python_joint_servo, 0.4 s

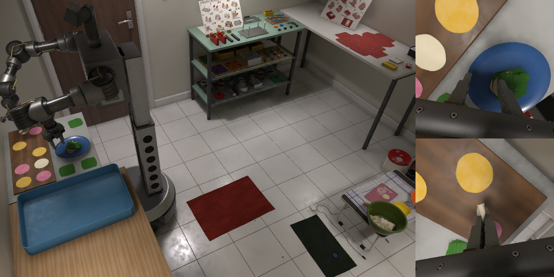R joints 87 17 -118 82 -61 1 106, 554 -172 78, 1 0 -100, 77 -64 1, 4. L joints 82 2 -115 107 -67 -15 135, 381 40 68, 0 0 -100, -86 -52 0, 47. Torso joints 845. Base. Camera 185 1646 1376, -31 -67 -67, -91 42 1
right.servo_j([1.520, 0.293, -2.062, 1.428, -1.060, 0.014, 1.849])
right.gripper.move(0.004)
left.servo_j([1.432, 0.038, -2.010, 1.862, -1.178, -0.257, 2.348])
left.gripper.move(0.047)
torso.move(0.845)
base.move(0.000, 0.000, 0.000)

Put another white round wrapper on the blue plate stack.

right.servo_j([1.537, 0.230, -2.026, 1.693, -1.114, -0.088, 2.147])
right.gripper.move(0.006)
left.servo_j([1.507, 0.125, -2.064, 1.712, -1.082, -0.127, 1.848])
torso.move(0.841)
